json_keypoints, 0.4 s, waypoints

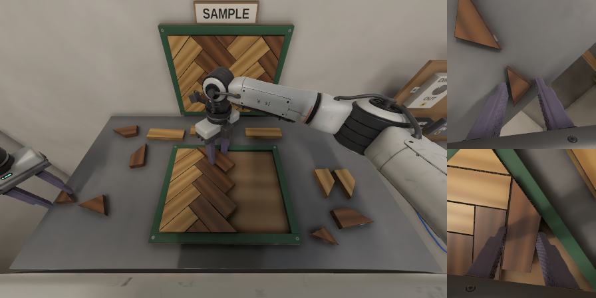R 476 20 45, -4 3 -100, 70 -71 -5, 48. L 333 498 32, 0 0 -100, -79 61 0, 45. Base. Head 0 52. Camera 146 0 498, 62 0 -78, 0 -100 0
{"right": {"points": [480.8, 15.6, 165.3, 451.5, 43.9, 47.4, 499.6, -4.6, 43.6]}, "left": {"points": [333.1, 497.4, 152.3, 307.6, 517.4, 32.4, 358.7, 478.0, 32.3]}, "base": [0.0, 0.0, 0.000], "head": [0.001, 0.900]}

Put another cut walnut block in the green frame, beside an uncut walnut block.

{"right": {"points": [484.3, 13.0, 162.4, 447.1, 50.0, 46.6, 505.4, -9.2, 39.1]}, "left": {"points": [333.2, 497.5, 148.0, 323.5, 505.4, 28.0, 343.0, 490.4, 28.0]}, "base": [-0.1, 0.0, 0.000], "head": [-0.001, 0.899]}
